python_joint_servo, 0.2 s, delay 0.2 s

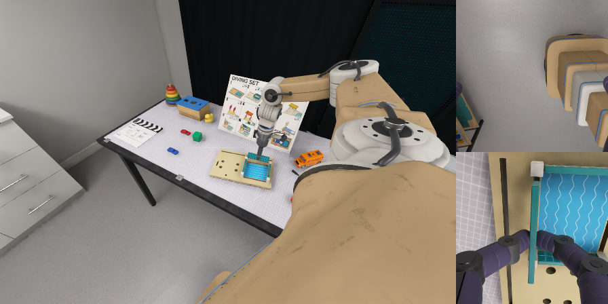R joints 81 79 -102 88 -65 -3 -16, 313 -563 826, 6 -2 -100, -42 91 -5, 0, tips 0 -7 145, 0 8 146. L joints 144 32 -134 87 -84 43 -141, 404 355 1135, 0 0 -100, 0 -100 0, 126, tips 0 75 146, 0 -74 147. Torso joints 511. Base. Head -50 45. Camera 73 -64 1383, 45 -54 -71, -77 -64 0
right.servo_j([1.422, 1.378, -1.777, 1.535, -1.141, -0.052, -0.277])
right.gripper.move(0.000)
right.move_thumb(0.000, -0.007, 0.145)
right.move_index(0.000, 0.008, 0.146)
left.servo_j([2.514, 0.556, -2.343, 1.510, -1.464, 0.753, -2.453])
left.gripper.move(0.126)
left.move_thumb(0.000, 0.075, 0.146)
left.move_index(0.000, -0.074, 0.147)
torso.move(0.511)
base.move(0.000, 0.000, 0.000)
head.move(-0.871, 0.784)

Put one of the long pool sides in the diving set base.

right.servo_j([1.411, 1.373, -1.782, 1.530, -1.133, -0.057, -0.282])
right.move_thumb(0.000, 0.022, 0.125)
right.move_index(0.000, -0.035, 0.111)
head.move(-0.868, 0.783)
